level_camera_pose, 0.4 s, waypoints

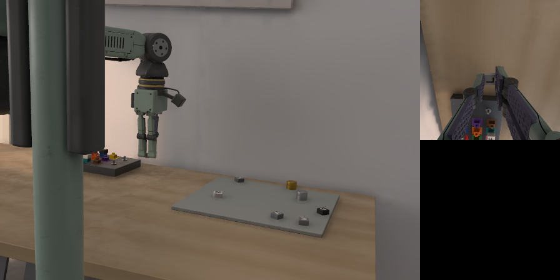R -134 233 1124, 1 100 -1, -30 -1 -95, 17. Base. Camera 1027, 1 18 98, 100 -6 0
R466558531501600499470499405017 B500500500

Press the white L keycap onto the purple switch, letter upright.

R443559545500600500466500406000
